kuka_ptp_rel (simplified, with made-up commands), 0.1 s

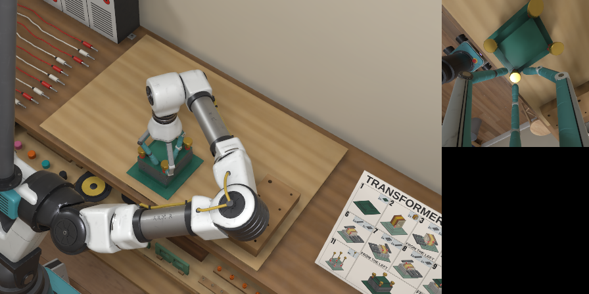R joints -27 124 62 122 -62 88 -56, 423 -186 924, 0 0 -100, 42 -91 0, 37, tips 0 -25 199, 22 13 199, -21 12 199. Torso joints 162. Base. Camera -334 -824 2343, 51 31 -80, 60 -80 6

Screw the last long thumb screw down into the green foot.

PTP_REL {A1 -1.52, A2 -0.29, A3 1.79, A4 -0.05, A5 -0.55, A6 0.72, A7 -12.53}
